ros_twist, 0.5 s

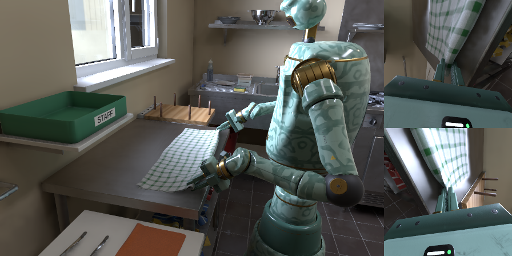R 392 -300 899, 82 1 -58, 58 -1 82, 4. L 396 298 898, 82 -1 -57, -57 -1 -82, 15. Base. Camera 204 1117 1413, 22 -91 -34, -97 -24 3

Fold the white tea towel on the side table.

right_twist: {linear: {x: -0.030, y: 0.000, z: 0.012}, angular: {x: 0.00, y: 0.00, z: 0.00}}
right_gripper: {position: 0.036}
left_twist: {linear: {x: -0.029, y: 0.000, z: 0.012}, angular: {x: 0.00, y: 0.00, z: 0.00}}
left_gripper: {position: 0.036}
cmd_vel: {linear: {x: 0.000, y: 0.000}, angular: {z: 0.000}}
